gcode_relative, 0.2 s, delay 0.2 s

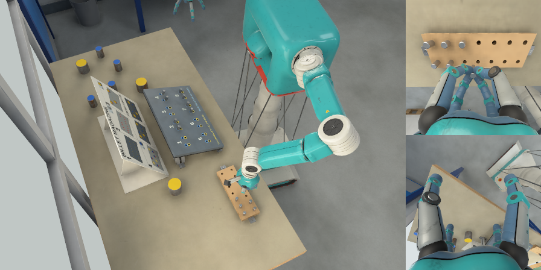R 322 -398 216, 0 0 -100, 0 100 0, 126, tips 0 -73 123, 72 0 123, 0 72 123, -72 0 123. L 321 505 71, 1 0 -100, 82 -58 1, 6, tips 0 9 123, 10 0 123, 0 -10 123, -10 0 122. Base. Camera 625 998 1303, -14 -52 -84, -97 26 0

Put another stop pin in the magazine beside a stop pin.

T2 G91 G1 X9.8 Y-47.6 Z4.4 A0.9 B-2.4 C-0.1 S0.0
